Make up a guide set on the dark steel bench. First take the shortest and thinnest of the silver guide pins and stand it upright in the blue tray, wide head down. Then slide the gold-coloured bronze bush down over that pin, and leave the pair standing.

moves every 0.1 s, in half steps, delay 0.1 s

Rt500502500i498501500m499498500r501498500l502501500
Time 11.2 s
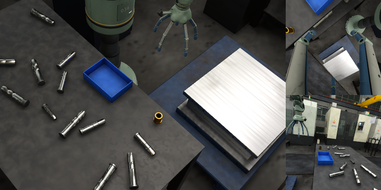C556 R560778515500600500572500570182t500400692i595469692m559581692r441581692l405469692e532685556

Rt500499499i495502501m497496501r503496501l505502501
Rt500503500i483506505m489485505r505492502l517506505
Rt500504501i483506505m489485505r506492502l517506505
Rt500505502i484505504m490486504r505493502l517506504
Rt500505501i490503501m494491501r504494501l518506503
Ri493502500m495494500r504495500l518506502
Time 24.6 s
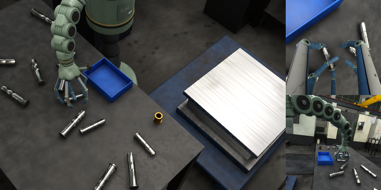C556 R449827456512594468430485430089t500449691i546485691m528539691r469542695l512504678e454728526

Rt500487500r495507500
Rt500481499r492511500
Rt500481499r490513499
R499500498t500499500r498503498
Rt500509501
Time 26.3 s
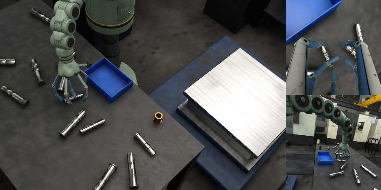C556 R449821456512594468430485431098t500442691i546485691m528539691r466547692l512504678e454724526

hold
R505490506510502510500t500507500i503499500m502502500r504494499l470490510
R509480513517502520500l445482514
R514484519519504523500l449484511
R515498527521504522500r501499500l468490503
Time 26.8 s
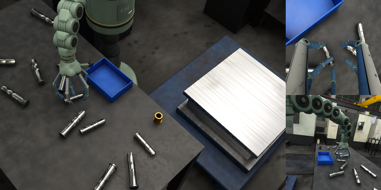C556 R450819459501597476430484430090t500448691i549484691m530541691r469542691l463488692e461722524

R514506529521504519500
R512506523517502517500
R505502514511502512500
hold
hold
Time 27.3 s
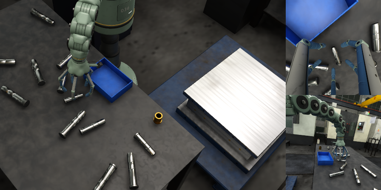C556 R451820465489599488431484430090t500449691i549484691m530541691r470542691l451484691e470723522

hold
R499516498500496500500t500503500i497501500m498498500r502498500l503501500
R495532496500494500500t500505500i495502500m497496500r503496500l505502500
R492538496t500505500
R495532496t500505500i495502500m497496500r503496500l505502500
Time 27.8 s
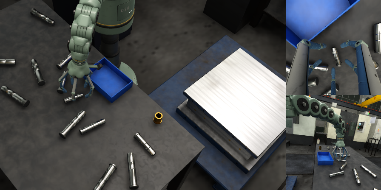C556 R451824464489599489432484428083t500453692i545485691m528538691r472539691l455485691e469727521

R497520500t500505500i495502500m497496500r503496500l505502500
R499508498t500505500i495502500m497496500l505502500
R500502497t500505500i495502500m497496500r503496500l505502500
R502504499t500505500i495502500m497496500l505502500
Rt500505500i495502500m497496500r503496500l505502500
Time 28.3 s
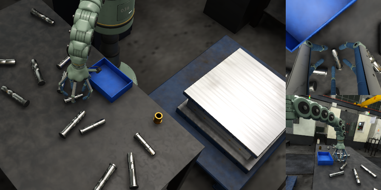C556 R450828464489599488432484428068t500461692i538488692m524533691r476534691l462488692e469730520

R500500497t500505500i495502500m497496500r503496500l505502500
R500500497t500505500i495502500m497496500l505502500
R500502497t500505500i495502500m497496500r503496500l505502500
Rt500505500i495502500m497496500l505502500
Rt500505500i495502500m497496500r502497500l505502500
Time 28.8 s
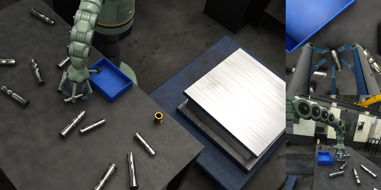C556 R450828463489599488432484428051t500470691i529491691m519525691r480527691l471491691e469731520

Rt500505500i495502500m497496500r502497500l505502500
R500500500t500505500i495502500m497496500r502497500l505502500
R500502500t500505500i495502500m497496500r502497500l505502500
Rt500506500i500500499m497496500r502497500l505502500
Rt500506499i500500499m500501500r502497500l505502500
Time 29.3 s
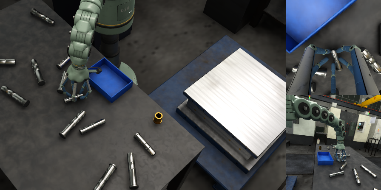C556 R450828463489599488433484428041t500475692i525492692m515521692r483523691l478493691e469731520

Rt500507499r502497500l505502500
Rt500507499r502497500l505502500
Ri499500500r503497501l505502500
Rt500506499r503496500l505502500
Rt500506500i499500500r503496500l505502500
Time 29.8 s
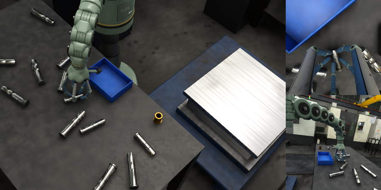C556 R450829463489599488432484428035t500481692i527491692m516522692r486520692l487496692e469731520

R500500500t500506500r504495500l505502500
R498500501t500507500l505502500
Rt500508499r504495500l505502500
Rt500509498r504494499l505502500
R498502501t500509498r505494499l504501500
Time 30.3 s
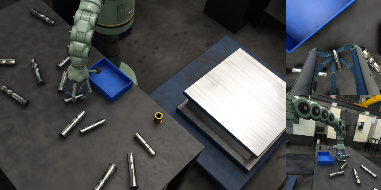C556 R450828464489599488432484428027t500487693i529491692m517523692r489515693l494498692e469730520

Rt500509499m499499500r504494499l501500500
Ri498501499r504494499
Rt500508498r504494499
Rr504494499
Ri498501499r504494499
Rr505493498
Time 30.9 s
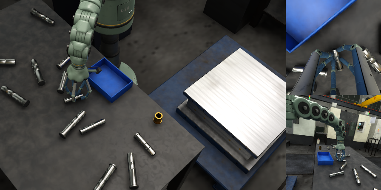C556 R450828464489599488432484428021t500491694i531490692m518524692r494509693l495499692e469730520

Rr505493498
Rt500517493i483506495m490486495r511485492l516505493
Rt500528486i467511488m480472487r520472482l530510483
Rt500536480i455515480m472462479r527463472l541513473
hold
Ri457514480
Rm474464480
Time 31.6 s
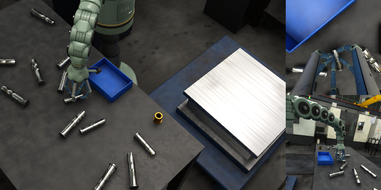C556 R450829464489599488432483428015t500493693i528491692m516522691r496506692l498499691e469730520

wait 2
R500492500
R500482500
R500470500499502498500
R498460501495504494500
R497450502488514484500
R496446505482524476500
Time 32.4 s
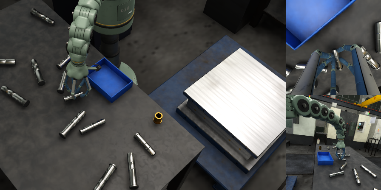C556 R450822464492599486430484430015t500493693i528491691m516522691r496506692l498499691e466722523

R500436507478530467500
R507434510476532461500
R517432513478534457500
R527434517480536453500
R539444519482534449500
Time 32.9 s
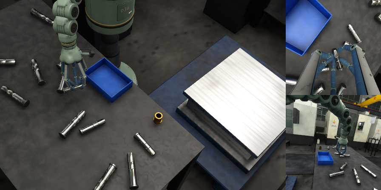C556 R454805465517592465410500456015t500493693i528491691m516522691r496506692l498499691e452706539

R549458526485532446500
R556468526487530445500
R563480528490526443500
R565488527493524440500
R566496529495522439500
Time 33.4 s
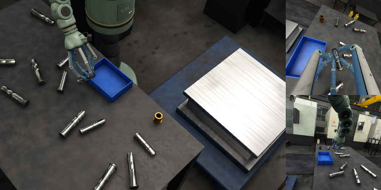C556 R472794471548567444414547482015t500493693i528491691m516522691r496506692l498499691e438709557

R567500527498518440500e464562539
R567504527498516440500e468566524
R561512525500512443500e476570515
R555518524501508447500e486578505
R541528519501506454500e492574493
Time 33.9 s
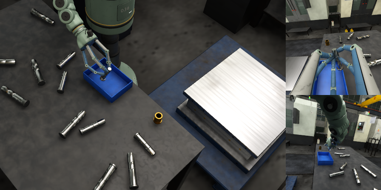C556 R490793477566538435444582491015t500493693i528491691m516522691r496506692l498499691e432728564

R527538513501504464500e500570483
R512542506502500479500e505552476
R507536502e505530476
R500520500e501510487
hold
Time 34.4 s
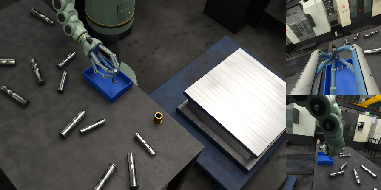C556 R495802479572523434463593493015t500493693i528491691m516522691r496506692l498499691e432740559

hold
hold
R500524503
R498546504e503530480
R497558502e503538473
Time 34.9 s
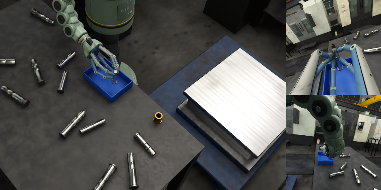C556 R495805480572524434463593493015t500493693i528491691m516522691r496506692l498499691e432743557

R498552501e505534476
R501540502e507530482
R501526502
R501514502501502502500
hold
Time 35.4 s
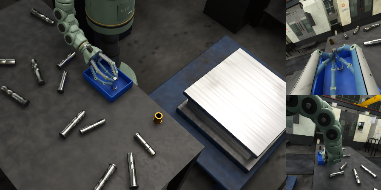C556 R495816480572523434463593493015t500493693i528491691m516522691r496506691l498499691e434750553

hold
hold
Rt500508494i490503496m493491496r507490493l509503495
Rt500494498i510497500m505508499r496506499l494498499
Rt500494498m505507499
